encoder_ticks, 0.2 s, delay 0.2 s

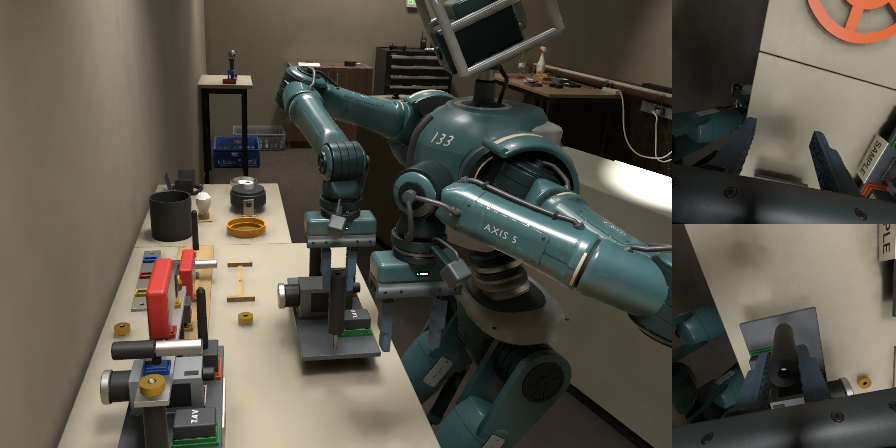R joints 108 -9 -99 94 -73 77 11, 306 133 178, 0 1 -100, 100 -1 0, 27. L joints 112 100 -96 141 99 -103 -47, 249 359 203, 0 1 -100, 100 2 0, 57. Torso joints 401. Base. Camera 480 1034 628, -17 -92 -35, -99 17 4
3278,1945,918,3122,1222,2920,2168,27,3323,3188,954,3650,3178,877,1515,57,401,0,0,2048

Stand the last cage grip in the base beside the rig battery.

3243,1932,877,3121,1185,2883,2177,16,3323,3188,953,3650,3177,877,1513,57,401,0,0,2048
